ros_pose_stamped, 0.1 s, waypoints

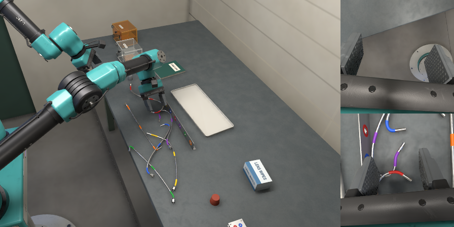R 726 75 61, 14 -64 -76, -98 -21 0, 60. L 499 217 194, 48 0 -88, -36 -91 -20, 94. Camera 429 -876 953, 26 68 -69, 95 -32 4
right_pose: {position: {x: 0.7258, y: 0.0753, z: 0.0609}, orientation: {x: 0.728, y: -0.592, z: 0.270, w: 0.217}}
right_gripper: {position: 0.0600}
left_pose: {position: {x: 0.4993, y: 0.2171, z: 0.1941}, orientation: {x: -0.947, y: 0.205, z: -0.241, w: 0.052}}
left_gripper: {position: 0.0940}

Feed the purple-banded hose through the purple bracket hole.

right_pose: {position: {x: 0.7305, y: 0.0737, z: 0.0529}, orientation: {x: 0.731, y: -0.587, z: 0.271, w: 0.218}}
right_gripper: {position: 0.0200}
left_pose: {position: {x: 0.4992, y: 0.2172, z: 0.1941}, orientation: {x: -0.947, y: 0.205, z: -0.241, w: 0.052}}
